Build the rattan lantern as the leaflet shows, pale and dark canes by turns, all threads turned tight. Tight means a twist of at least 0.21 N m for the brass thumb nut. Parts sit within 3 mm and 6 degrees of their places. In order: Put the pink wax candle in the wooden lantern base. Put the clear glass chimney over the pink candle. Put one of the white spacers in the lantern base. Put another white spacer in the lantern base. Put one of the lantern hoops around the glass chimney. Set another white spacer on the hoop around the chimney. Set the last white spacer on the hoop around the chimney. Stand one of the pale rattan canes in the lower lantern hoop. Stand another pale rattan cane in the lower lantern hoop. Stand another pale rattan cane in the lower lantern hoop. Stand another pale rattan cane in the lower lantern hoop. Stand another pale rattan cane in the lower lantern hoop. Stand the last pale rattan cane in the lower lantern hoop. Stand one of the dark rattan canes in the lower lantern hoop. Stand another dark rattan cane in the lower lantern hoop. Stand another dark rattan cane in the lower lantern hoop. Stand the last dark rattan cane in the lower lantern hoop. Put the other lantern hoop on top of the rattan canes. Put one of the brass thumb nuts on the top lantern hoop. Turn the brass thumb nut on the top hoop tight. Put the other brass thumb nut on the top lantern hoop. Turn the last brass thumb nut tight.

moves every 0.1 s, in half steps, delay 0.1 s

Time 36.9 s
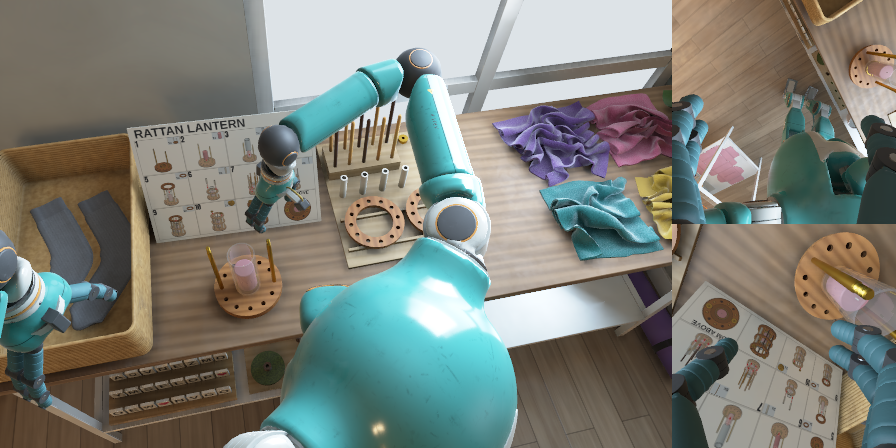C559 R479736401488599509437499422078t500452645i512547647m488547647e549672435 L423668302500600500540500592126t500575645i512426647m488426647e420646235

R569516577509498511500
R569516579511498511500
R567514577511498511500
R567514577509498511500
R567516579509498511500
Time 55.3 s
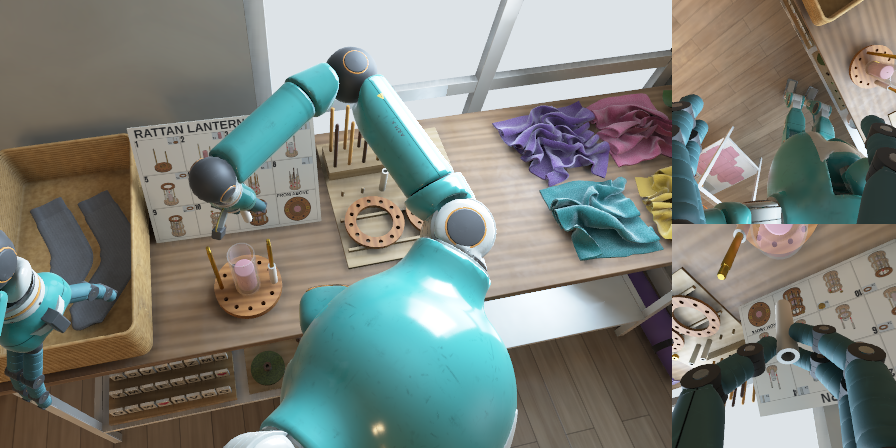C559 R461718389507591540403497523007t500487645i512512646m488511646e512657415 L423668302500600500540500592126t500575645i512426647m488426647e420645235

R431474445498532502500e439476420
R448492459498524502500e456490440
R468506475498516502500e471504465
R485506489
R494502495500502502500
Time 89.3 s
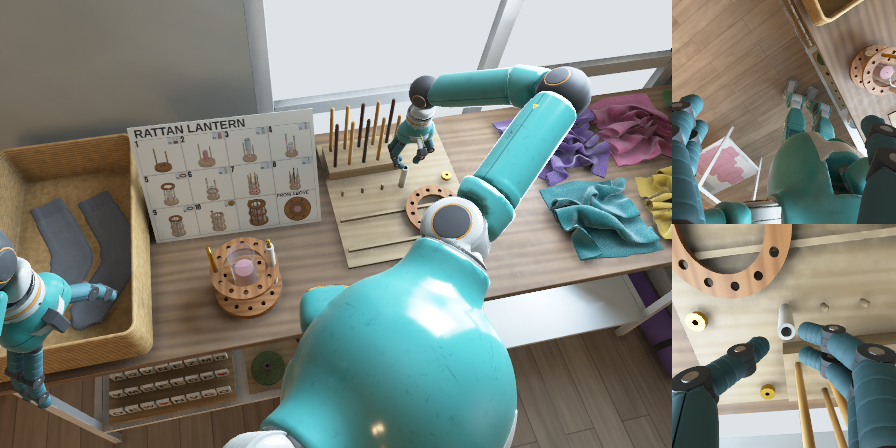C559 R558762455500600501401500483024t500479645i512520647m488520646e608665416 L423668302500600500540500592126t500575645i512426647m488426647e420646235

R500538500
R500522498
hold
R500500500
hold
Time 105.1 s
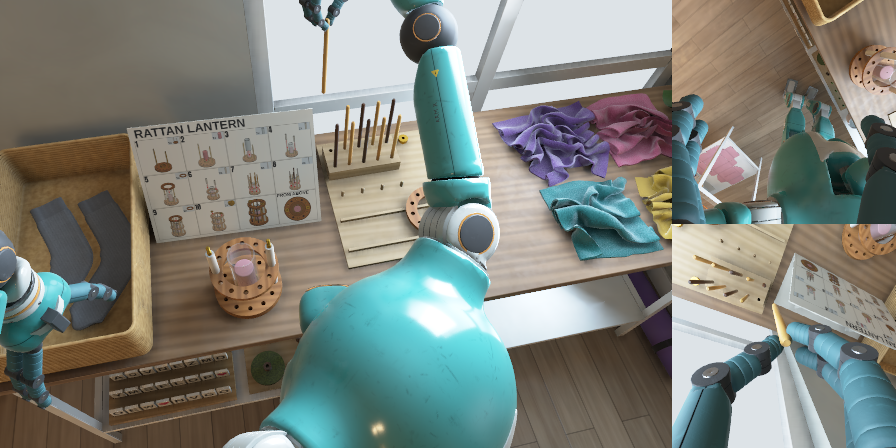C559 R503669468495599484422486439005t500491646i512510648m488517647e546639421 L423668302500600500540500592126t500575645i512426647m488426647e420646235

R448508409e529478489
R447506407e517480488
R449508407498498500500e507484487
R449504407e497484486
R448504409e490482483
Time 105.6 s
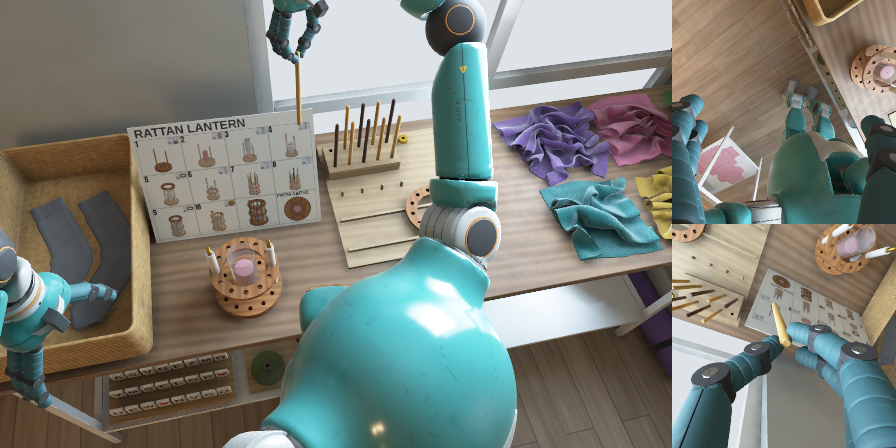C559 R489669442495599485422487438005t500491646i512510648m488517647e554632417 L423668302500600500540500592126t500575645i512426647m488426647e420645235

R446506409e483488486
R446506409500498502500e477494492
R448510409e469494491
R448506409e466486481
R449506407498498500500e462484474
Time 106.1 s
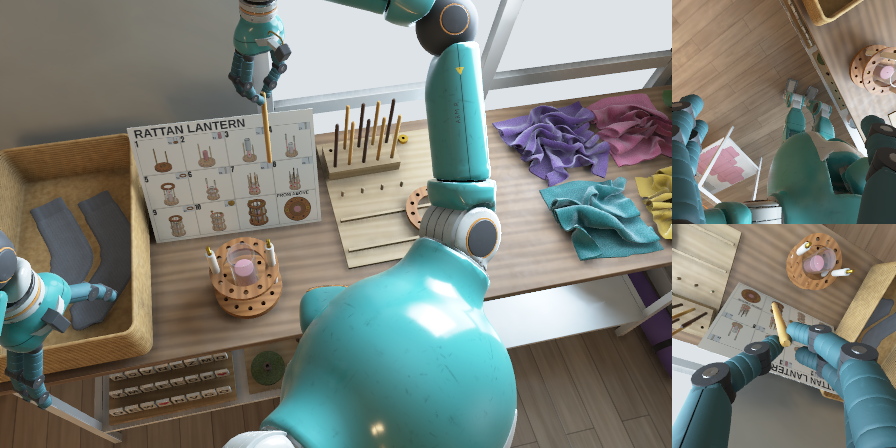C559 R474670417495599485423487437005t500491646i512510648m488517647e548629413 L423668302500600500540500592126t500575645i512426647m488426647e420645235

R449506407
R447506407e450496479
R448508409
R448510409
R448512409500498502500e440504472
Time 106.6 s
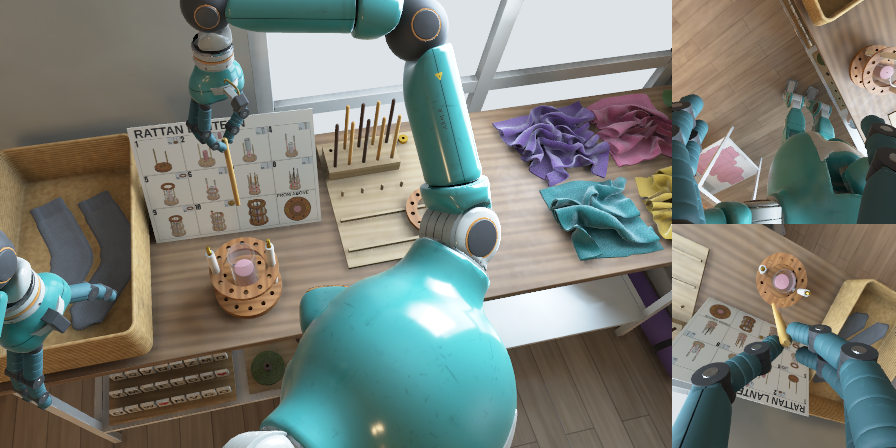C559 R460672391496599485424487437005t500491646i512510648m488517647e535626406 L423668302500600500540500592126t500575645i512426647m488426647e420645235

R452524415
R462554434498498500500
R474578453
R488596479e479522510
R497598494e489522515
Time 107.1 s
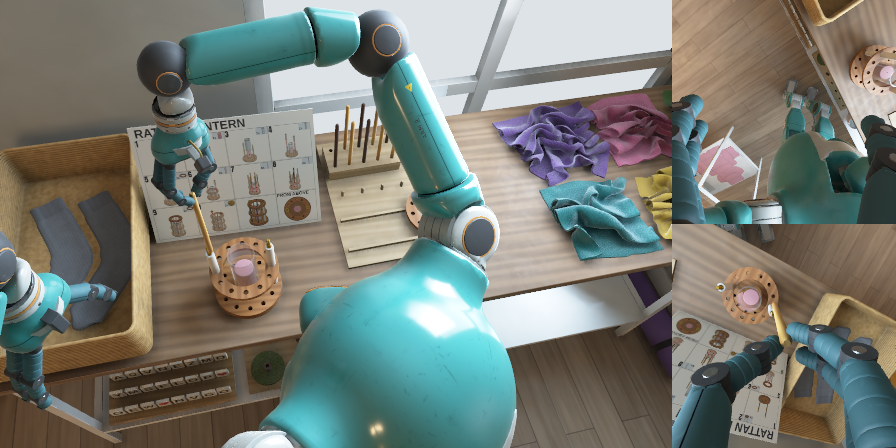C559 R448683371496599484425487436005t500491646i512510648m488517647e521629401 L423668302500600500540500592126t500575645i512426647m488426647e420646235

R500582500500498502500e491522515
R500564502e491520513
R500528500
hold
hold
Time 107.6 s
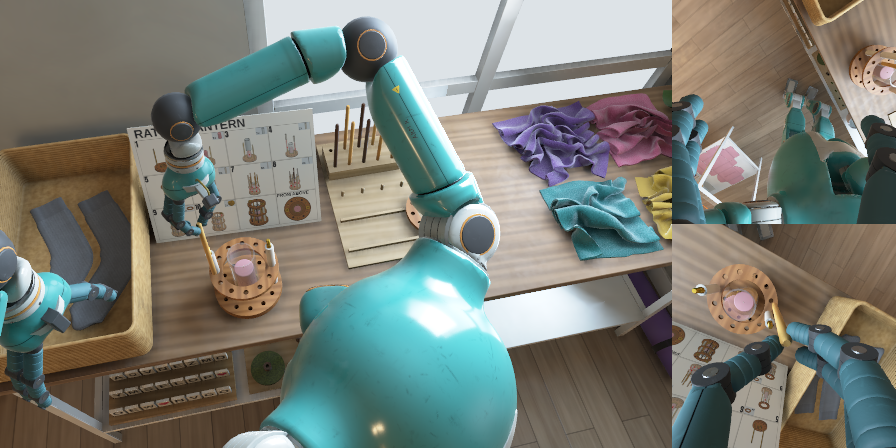C559 R447703370496599484425486435005t500491646i512510648m488517647e518634404 L423668302500600500540500592126t500575645i512426647m488426647e420645235

hold
R502516498502500498500
R502530496
R500536496502500498500
R500534498
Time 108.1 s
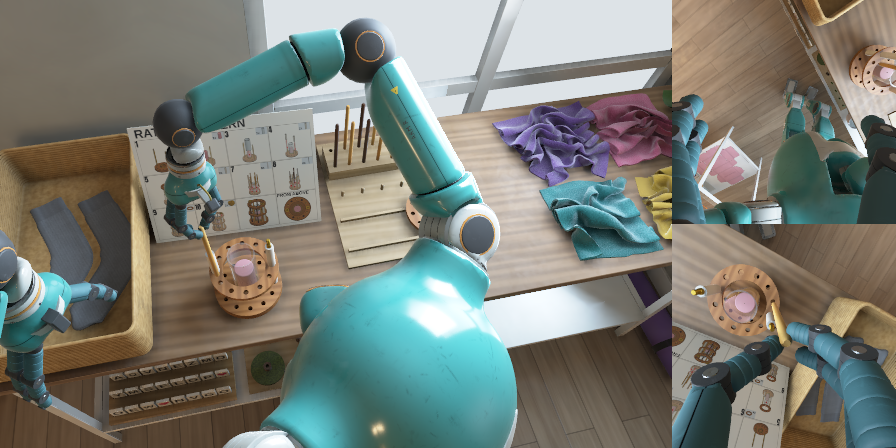C559 R447706370496599485425487435005t500491646i512510648m488517647e518635404 L423668302500600500540500592126t500575645i512426647m488426647e420645235

R500532500
R500530500e496506502
R500534500e490508499
R500538500e492512503
R500550500e487518505
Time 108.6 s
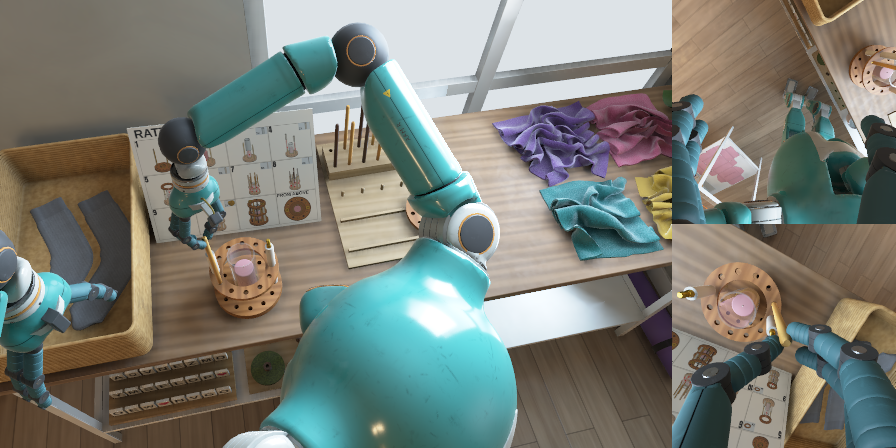C559 R447715370497599486425488435005t500491646i512510648m488517647e515637405 L423668302500600500540500592126t500575645i512426647m488426647e421645235

R500558500e485520505
R500566500e481528506
R500562500e484524504
R500552500
R502544500
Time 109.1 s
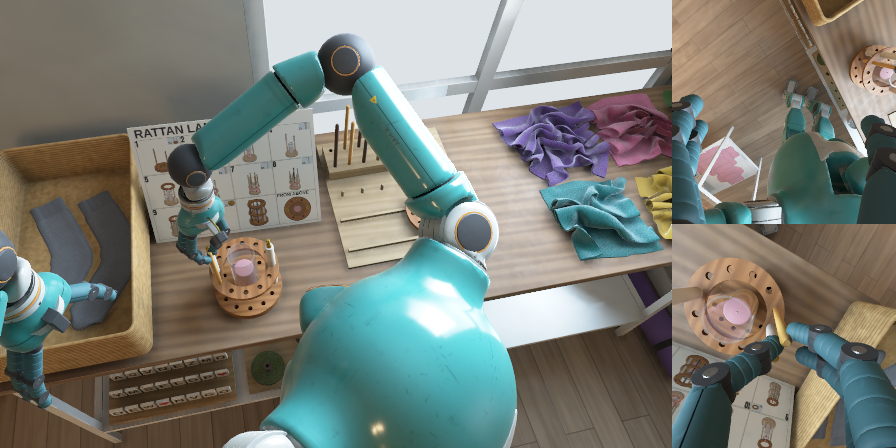C559 R447731370497599486425488435005t500491646i512510648m488517647e511643406 L423668302500600500540500592126t500575645i512426647m488426647e421645235

R500532500
R500526500
R500516500
hold
hold
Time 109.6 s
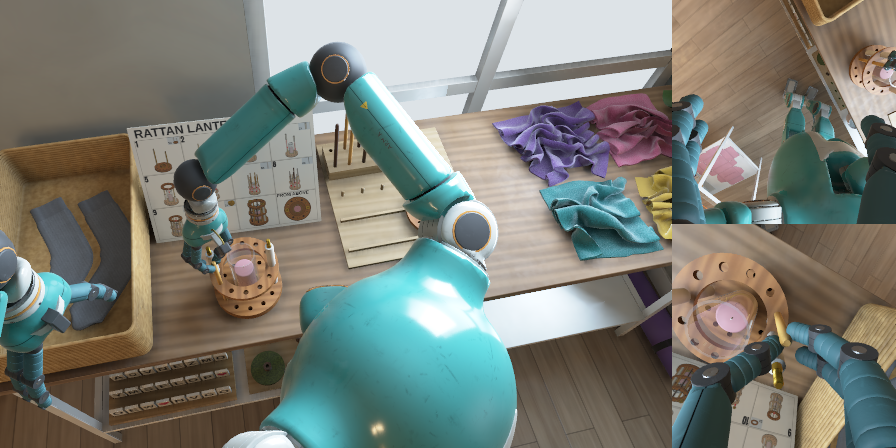C559 R447739370497599486425488435005t500491646i512510648m488517647e508648407 L423668302500600500540500592126t500575645i512426647m488426647e420645235

Rt500500499i500498499
Rt500500499i500499500
R500500500t500499500i500501500m500501500
R500494502t500499500i500502500m500503500
R502466504t500497500i500503499m500504500
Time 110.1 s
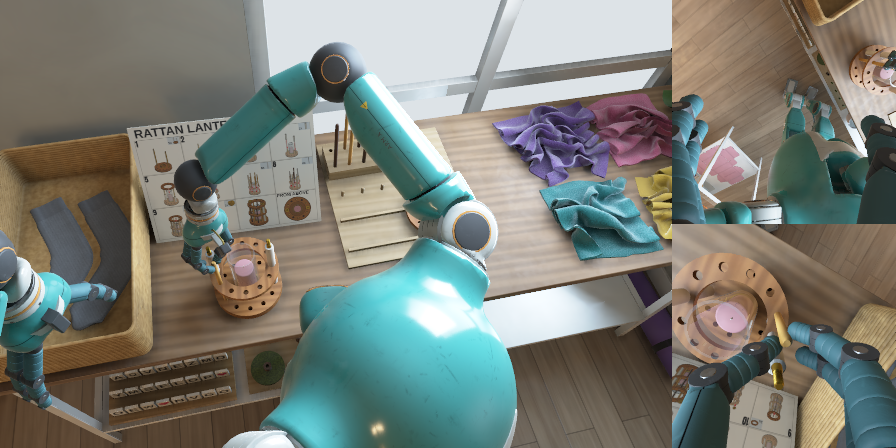C559 R447739370497599486425488435008t500490646i512512648m488517647e508648407 L423668302500600500540500592126t500575645i512426647m488426647e420645235

R505440509t500496500i500504499m500505500e524470500
R519428530t500492500i500506499m500504500e545464512
R533430553i500504500m500501500e564470528
R545452573i500502500m500497500e571484539
R552474585t500499500m500495500e574496543
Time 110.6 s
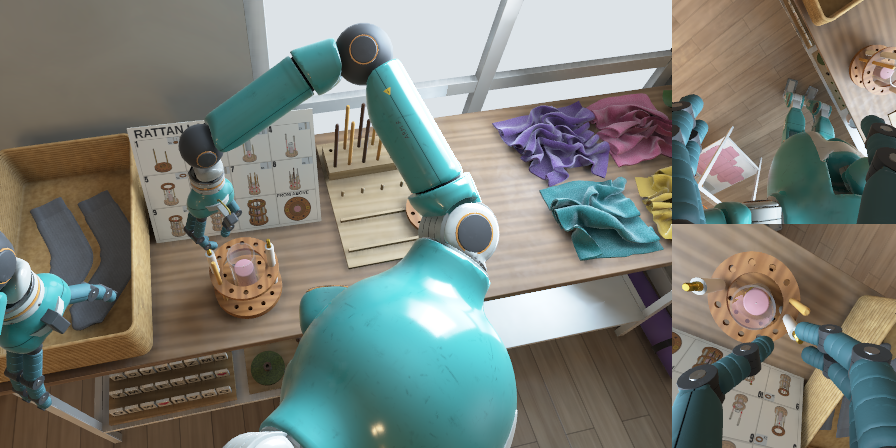C559 R453723378496599486425488435021t500482646i512518647m488522647e518641410 L423668302500600500540500592126t500575645i512426647m488426647e420645235

R558488590e576504543
R558490590m500497500e575506537
R558490590500502500500e575506531
R556490590i500499500e576512529
R556492590e566516524
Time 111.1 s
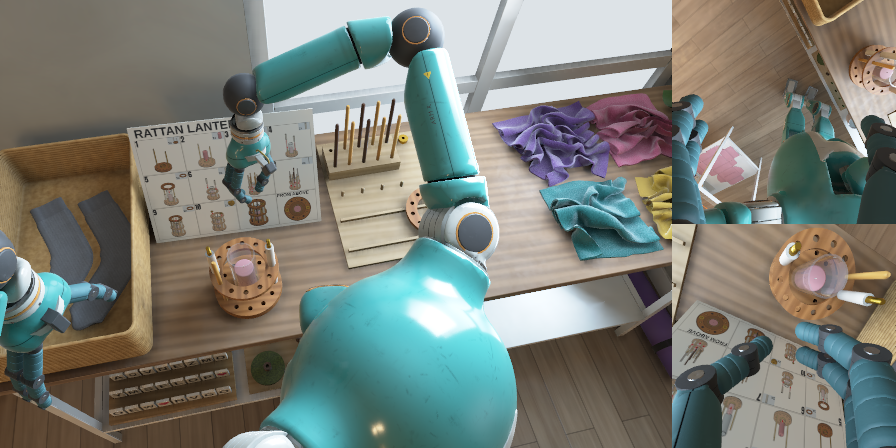C559 R469720403496599485425487436019t500482646i512518647m488517647e539641421 L423668302500600500540500592126t500575645i512426647m488426647e421645235

R556490590e566516520
R556490590500500500500e563516516
R556492590e555516511
R556488592e551514509
R556490590e544514506
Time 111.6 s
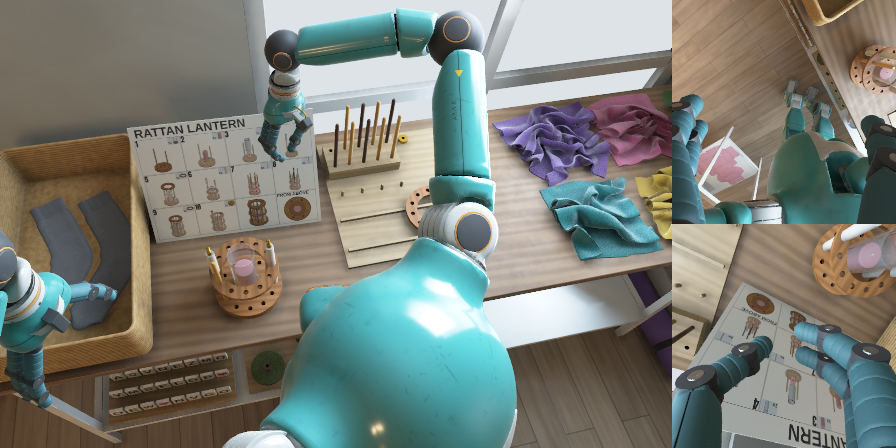C559 R484717428495599485425487436018t500482646i512517647m488517647e558646426 L423668302500600500540500592126t500575645i512426647m488426647e420646235

R556492590e540516506
R556492590e534516505
R556492590e526514504
R556490590500502500500e518512504
R558492588e510512505
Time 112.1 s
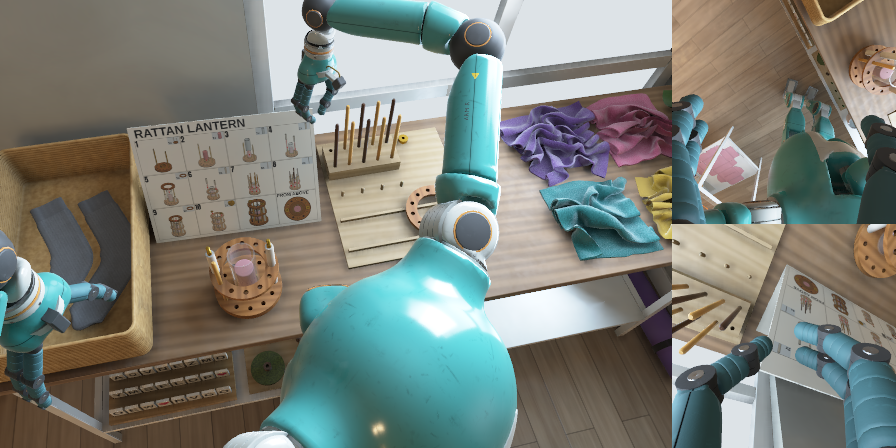C559 R501714453495599485424486436018t500482646i512517647m488517647e568650428 L423668302500600500540500592126t500575645i512426647m488426647e421645235

R556492588e501512506
R554504589e495514508
R552522585
R540552566
R528578545
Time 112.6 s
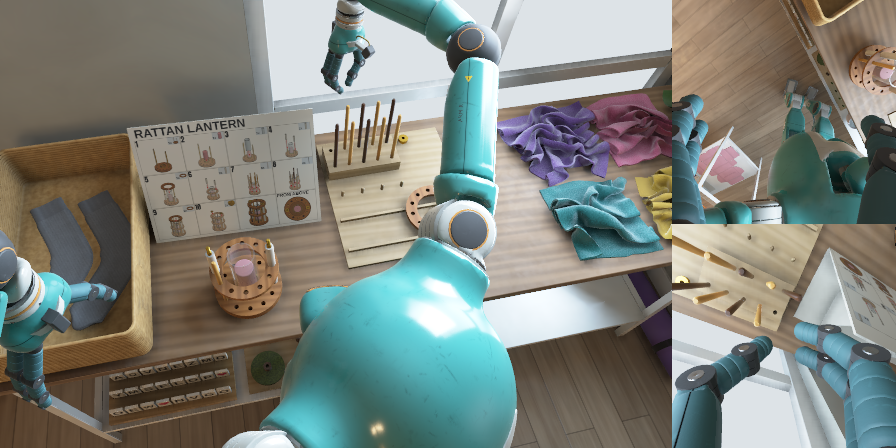C559 R516717476495599484424486437018t500482646i512517647m488517647e568655430 L423668302500600500540500592126t500575645i512426647m488426647e420646235

R514576523
R503556506
R500532500
R500516500
hold
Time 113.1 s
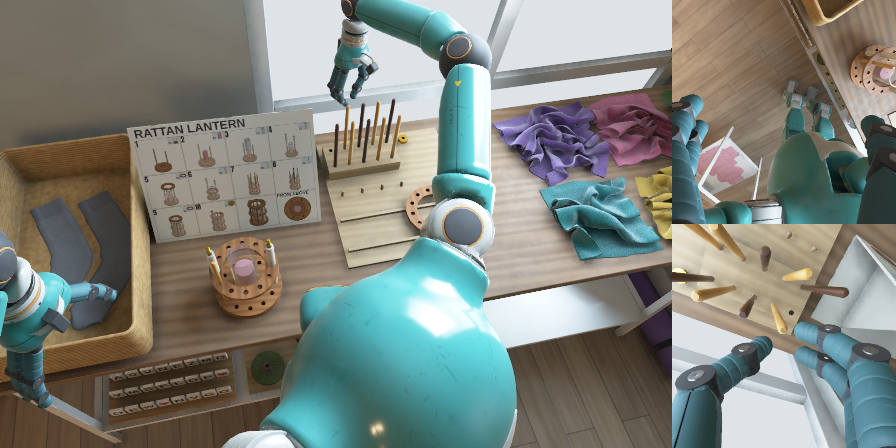C559 R518732481495599484424486437018t500482646i512517647m488517647e566662432 L423668302500600500540500592126t500575645i512426647m488426647e420646235

hold
hold
R498516500e494502501
R498530500e494506501
R500534500e494508503
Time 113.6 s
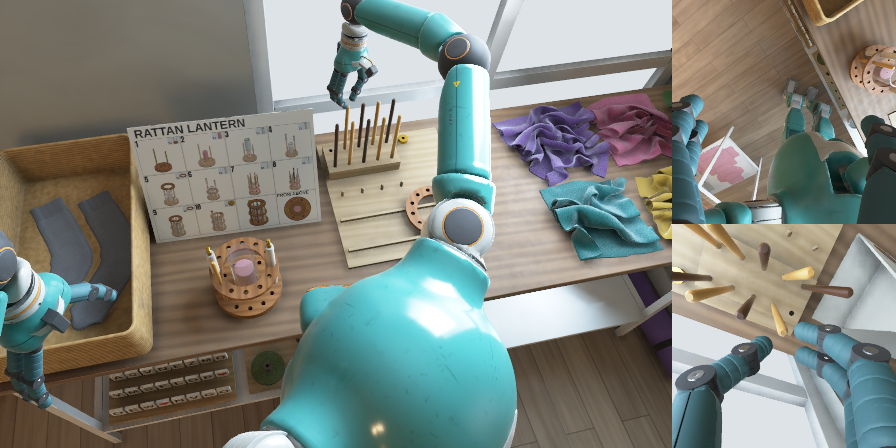C559 R518735481495599485424486437018t500482646i512517647m488517647e566662433 L423668302500600500540500592126t500575645i512426647m488426647e420645235

R502530500
R500514498
hold
R500500500
hold
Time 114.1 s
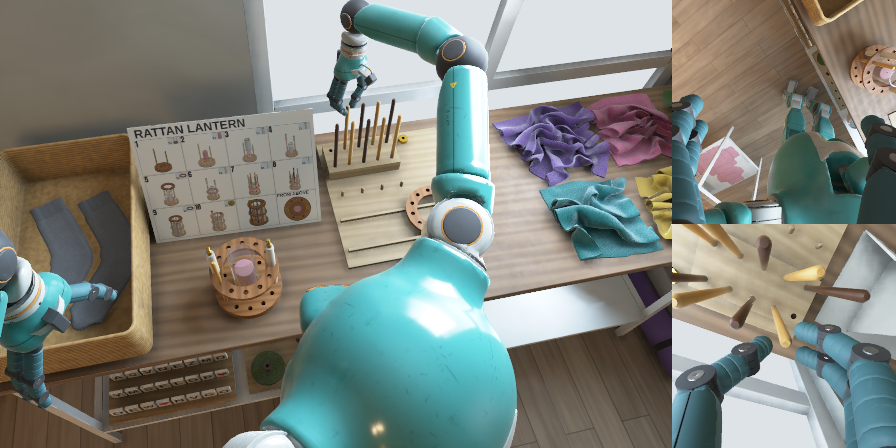C559 R518740480495599485424487437018t500482646i512517647m488517647e565664433 L423668302500600500540500592126t500575645i512426647m488426647e420645235

Rt500505500i500496500
hold
Rt500506500i500496500
Rt500506500i500495500
Ri500495500
Rt500503499i500496499
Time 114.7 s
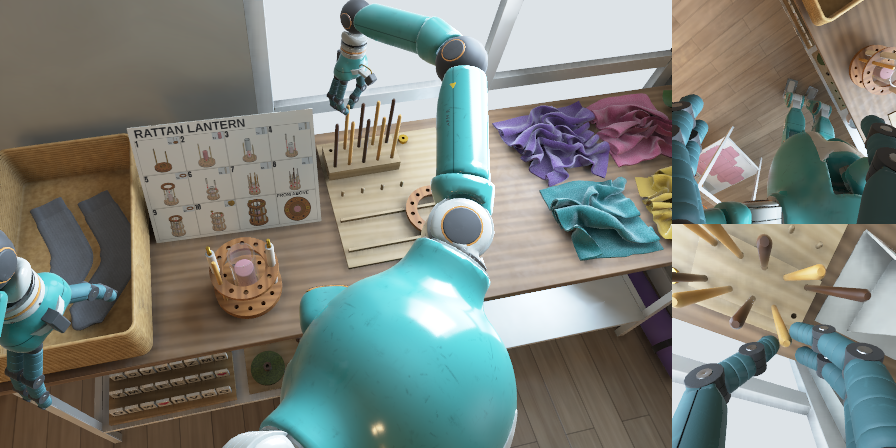C559 R518740481495599485424487437009t500488646i512512647m488517647e565664433 L423668302500600500540500592126t500575645i512426647m488426647e420645235

Rt500503498i500494498
Rt500504498i500492497
Rt500505498
Rt500506498i500492497
Rt500506497
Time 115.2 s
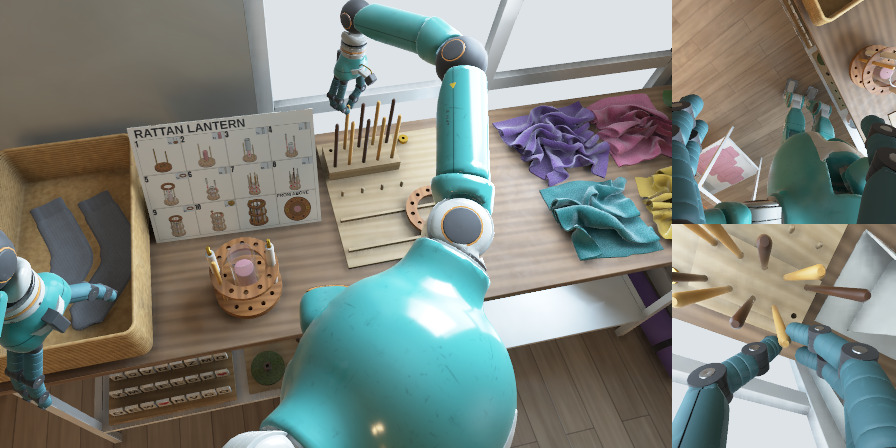C559 R518740481495599485424487437006t500490646i512510647m488517647e565664433 L423668302500600500540500592126t500575645i512426647m488426647e420645235

Rt500507497
hold
R500496500
R500468500
R500438500
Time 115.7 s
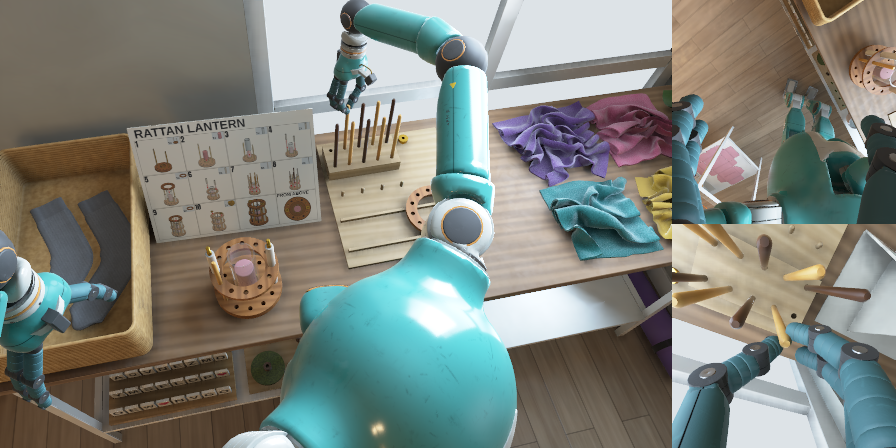C559 R518739481495599485424487437005t500491645i512510647m488517647e565664433 L423668302500600500540500592126t500575645i512426647m488426647e420645235

R500414500
R500402500e497466490
R500396500
R500394500498498500500
R500396500
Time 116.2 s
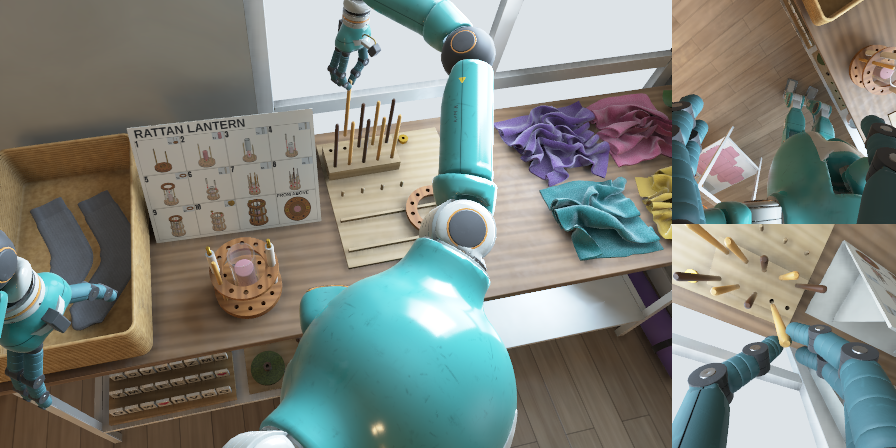C559 R518716480495599485424486437005t500491645i512510647m488517647e566656430 L423668302500600500540500592126t500575645i512426647m488426647e420645235

R500398500
R498396498e463466486
R498398498
R497408494
R495420491500498498500
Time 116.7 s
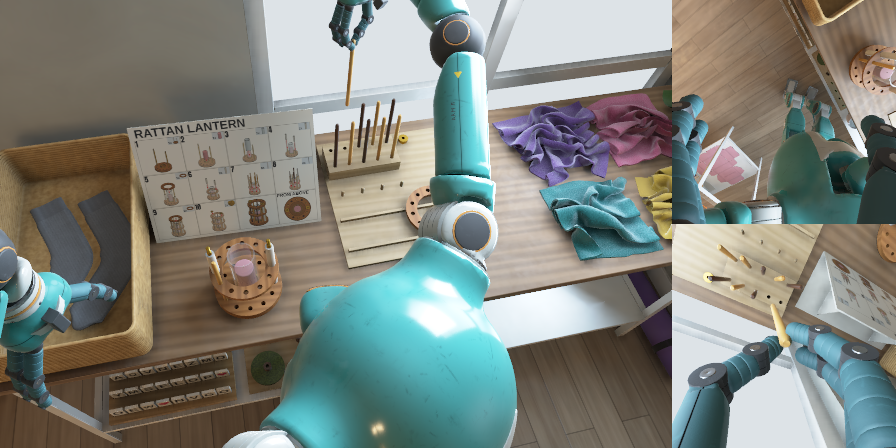C559 R518687480495599484424485436005t500491645i512510647m488517647e558649427 L423668302500600500540500592126t500575645i512426647m488426647e420645235

R490428477e464466478
R477436450e504452474
R465454426e540454476 Le500502502
R458484414e556468479
R456506409
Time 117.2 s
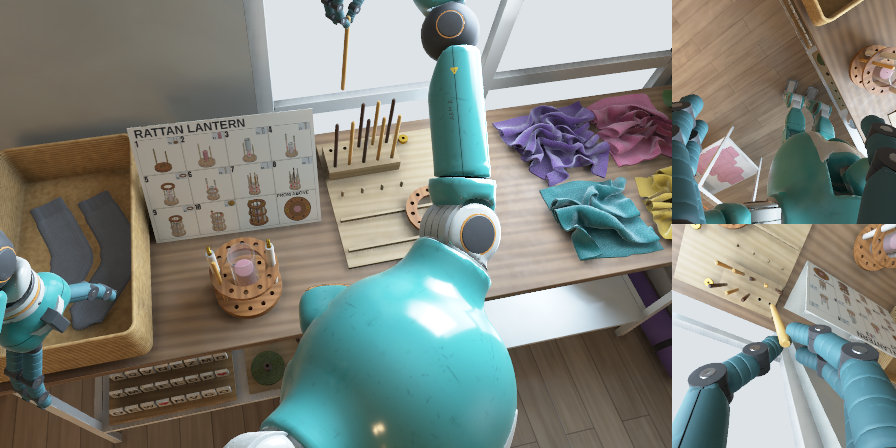C559 R513669469495599484425486435005t500491645i512510647m488517647e555638422 L423667302500600500540500592126t500575645i512426647m488426647e421645235

R457508407500498502500
R457510407
R455512405e519488490
R453514405e507490493
R453514407e498496498
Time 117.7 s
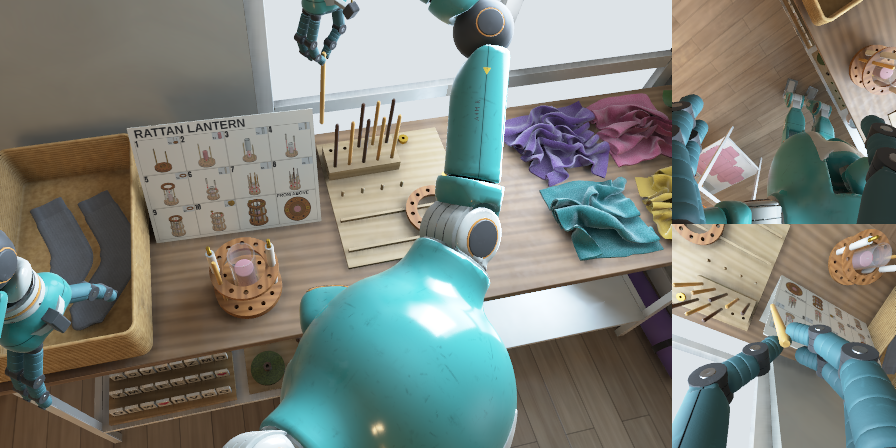C559 R501671444496599485426487434005t500491645i512510647m488517647e566635419 L423668302500600500540500592126t500575645i512426647m488426647e420646235

R454516409498498500500
R456510409
R457512407
R455512407e471480485
R455512405e465486489
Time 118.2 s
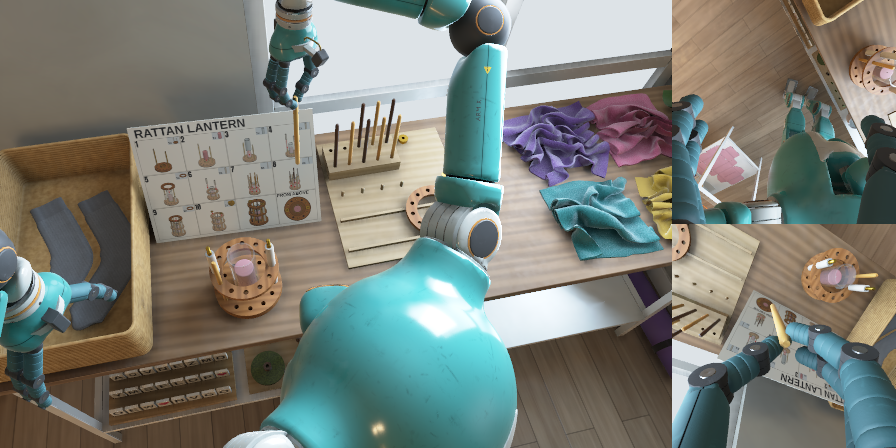C559 R488675419496599485426487434005t500491645i512510647m488517647e562632417 L423668302500600500540500592126t500575645i512426647m488426647e420646235

R455512407
R456516409498498500500
R457512407
R457512407
R455512407
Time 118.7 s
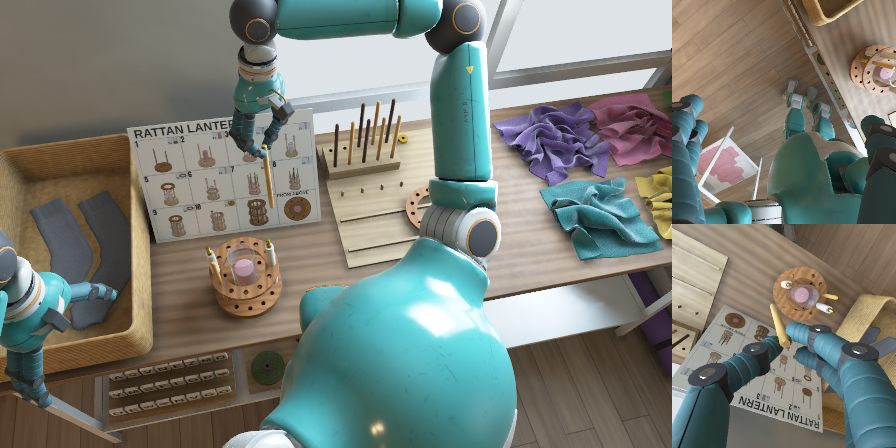C559 R476678393497599485427487433005t500491645i512510647m488517647e550628413 L423668302500600500540500592126t500575645i512426647m488426647e420646235

R456520409
R458534414498498502500
R465554426
R475574447
R483582468e464514497
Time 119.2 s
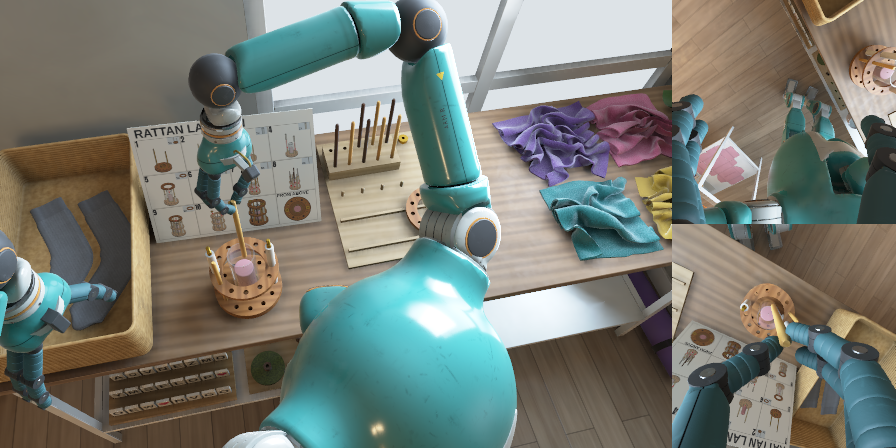C559 R464686369496599484428486432005t500491645i512510647m488517647e534626406 L423668302500600500540500592126t500575645i512426647m488426647e420646235

R493568487e480512502
R498546496e489510505
R500526500
R500512502
hold
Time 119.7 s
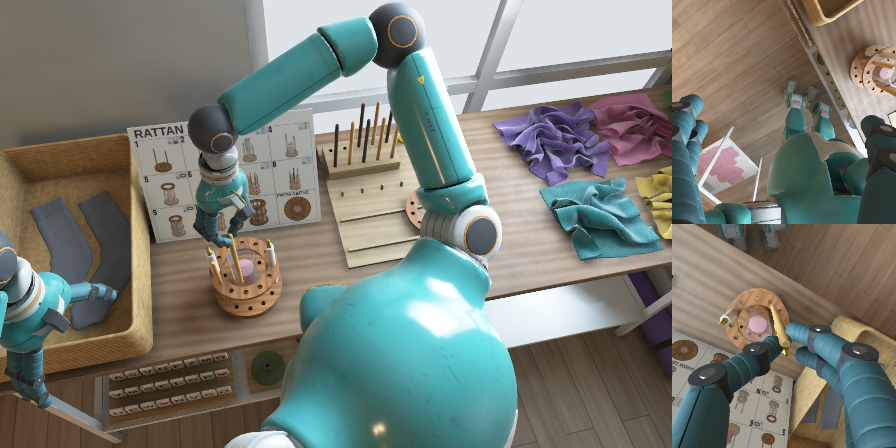C559 R461702364496599484428486433005t500491645i512510647m488517647e528629406 L423668302500600500540500592126t500575645i512426647m488426647e421645235

R500500500
hold
hold
R502514498
R504530496500500498500
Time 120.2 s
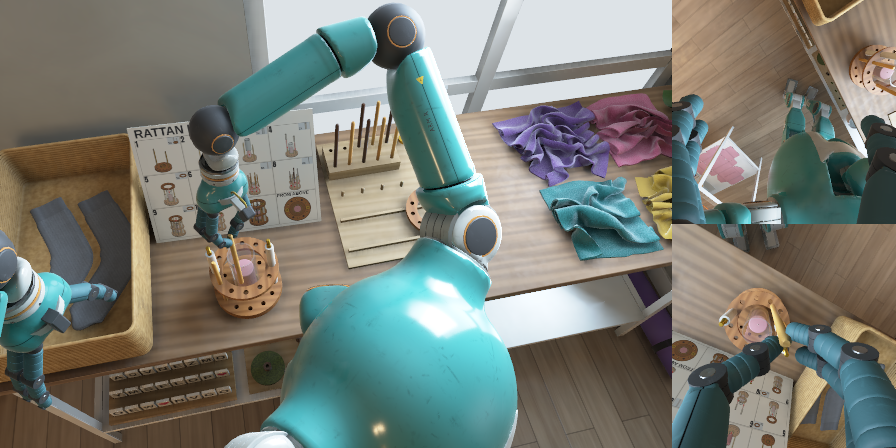C559 R461703364496599484428486433005t500491645i512510647m488517647e528630407 L423668302500600500540500592126t500575645i512426647m488426647e420645235

R502538498
R500536500
R500532500
R500530500e492504499
R500532500e492504499
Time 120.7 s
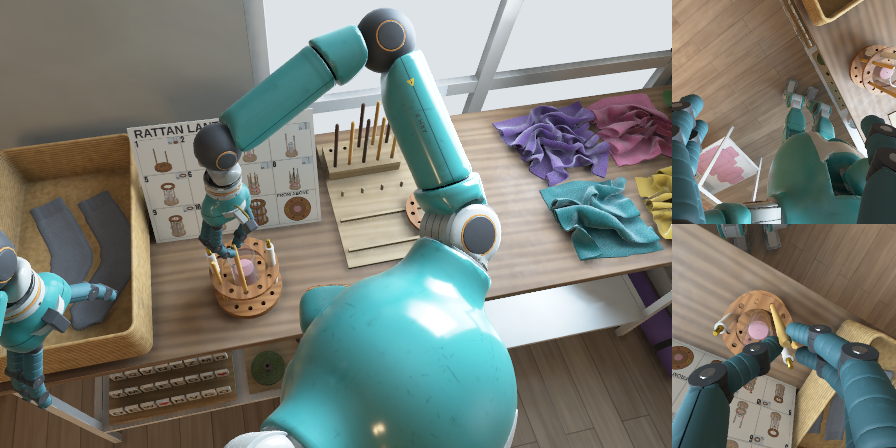C559 R462713364497599484427487433005t500491645i512510647m488517647e525633408 L423668302500600500540500592126t500575645i512426647m488426647e420645235

R500536500e488512503
R500548500e482516502
R500560500e478520502
R500566500e476524504
R500562500e476518498
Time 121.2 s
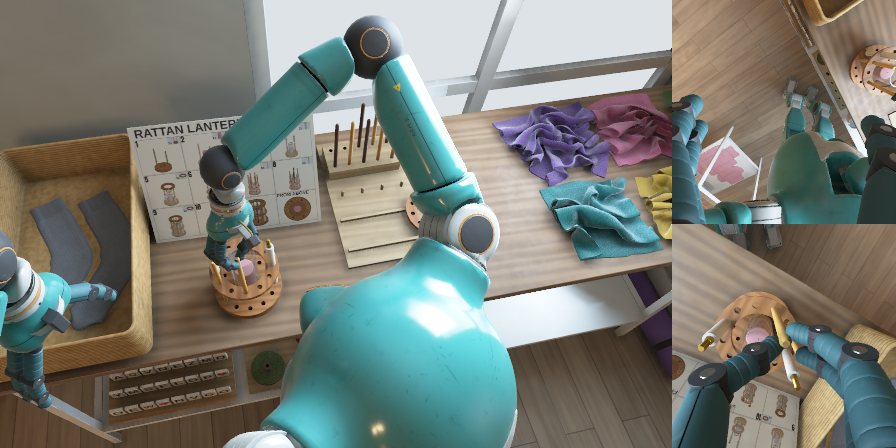C559 R462726364497599484427487433005t500491645i512510647m488517647e521636408 L423667302500600500540500592126t500575645i512426647m488426647e420646235

R502556500e478522502
R500540500e484516500
R500534500
R500526500
R500514500
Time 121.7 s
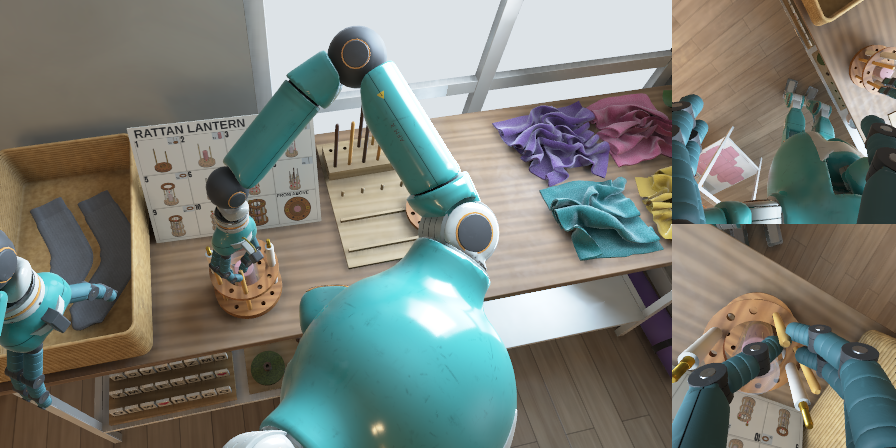C559 R461739364497599484427487433005t500491645i512510647m488517647e516641408 L423668302500600500540500592126t500575645i512426647m488426647e420646235

hold
hold
Rt500500501i500499499
Rt500500501i500499500
Rt500499500i500501500m500501500
R500494502t500498499i500501500m500503500
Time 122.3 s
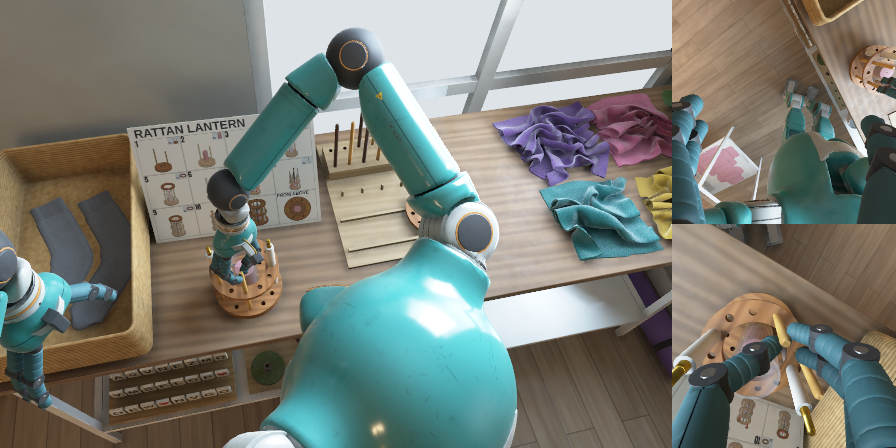C559 R461740364497599484427487433007t500490646i512511647m488517647e515642408 L423668302500600500540500592126t500575645i512426647m488426647e420646235

R501470506t500497499i500503500m500504500
R507448515500498500500t500496499i500504499m500505500
R524448538500490500500t500494500i500506499m500502500
R538458566500486500500i500504499m500499500e571490537
R546478583500484500500i500502500m500496500e578502544
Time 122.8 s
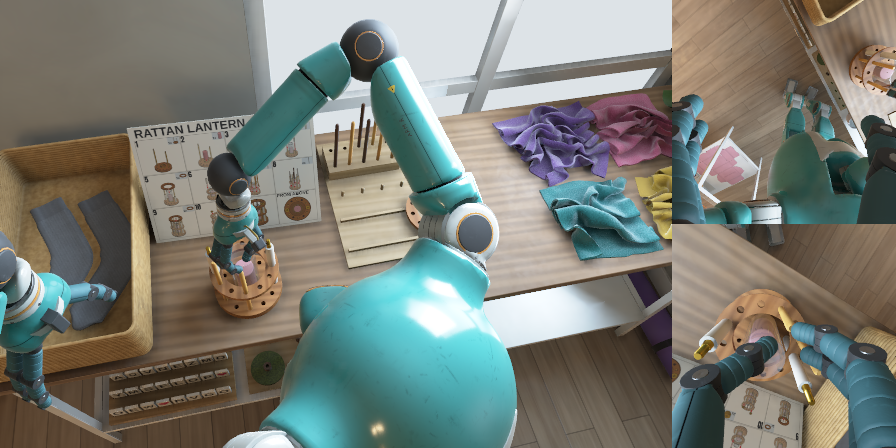C559 R464731368497599484430487430016t500485645i512515647m488522647e522640412 L423668302500600500540500592126t500575645i512426647m488426647e420646235

R550494589500480500500m500496500e576514543
R550502591500480500500e574522541
R550502589500482498500e569524535
R550502589500482498500e572520529
R548500589502480500500e568516521
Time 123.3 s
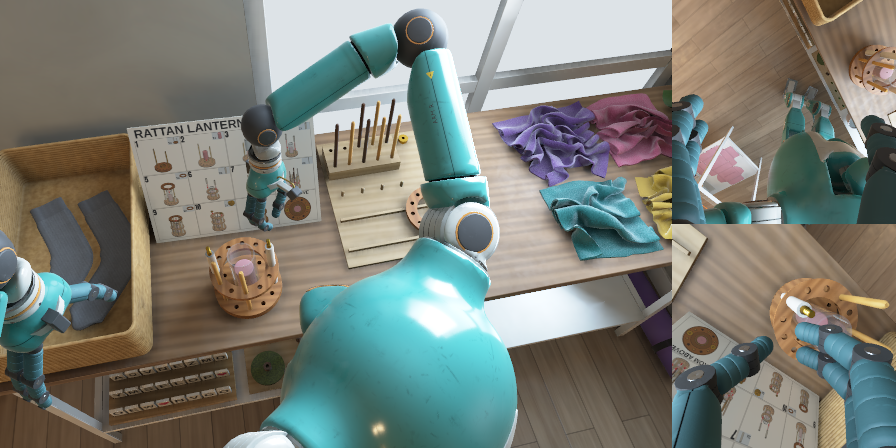C559 R478728392500599483442486419018t500482646i512517647m488518647e543644423 L423668302500600500540500592126t500575645i512426647m488426647e420646235

R550502589502480500500
R550500589502482500500
R550502589500482500500
R550502589500480500500e550518507
R550502589502480498500e542512504
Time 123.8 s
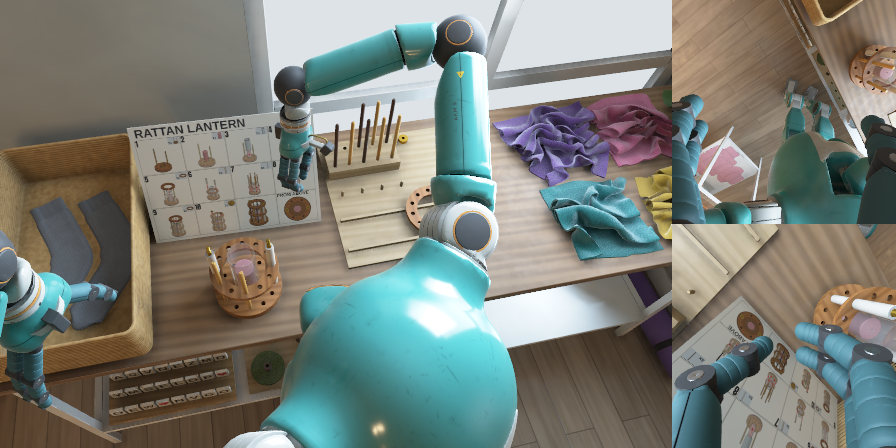C559 R492728417502599484458486410018t500482646i512517647m488517647e562650428 L423668302500600500540500592126t500575645i512426647m488426647e420646235

R550500589502480498500e536512503
R550502589500482500500e532518505
R548498589500482500500e528514503
R550502589502480500500e520512502
R550502589502480500500
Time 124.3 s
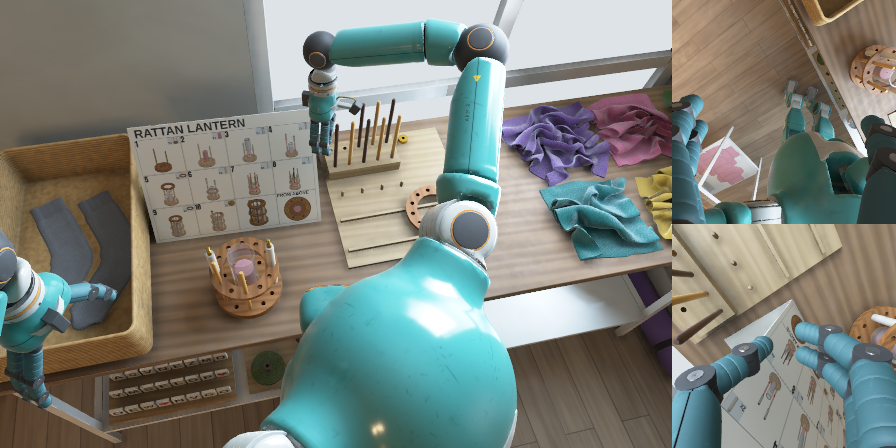C559 R506729442505599484474486404018t500482646i512517647m488517647e572654429 L423668302500600500540500592126t500575645i512426647m488426647e420646235

R550502589502480500500
R546504585500482500500
R534512562500488500500
R521522536502492498500
R508518517
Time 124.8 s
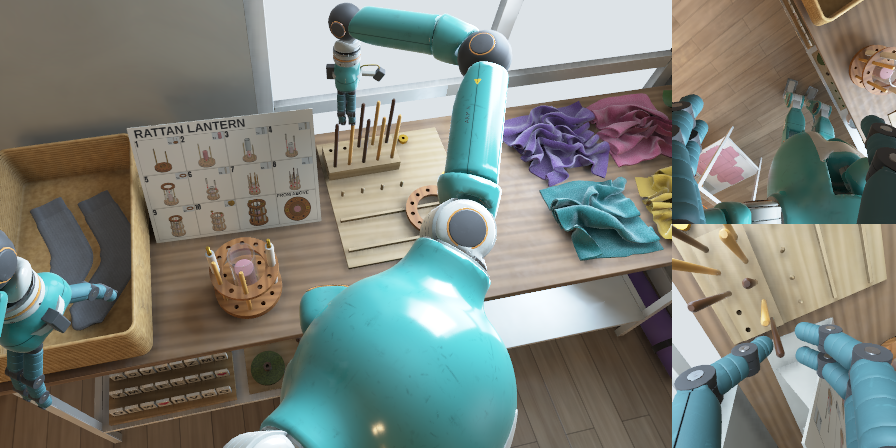C559 R519730464507599485490486401018t500482646i512517647m488517647e574658430 L423668302500600500540500592126t500575645i512426647m488426647e420646235

R503508506502498500500
hold
R500502500
hold
hold
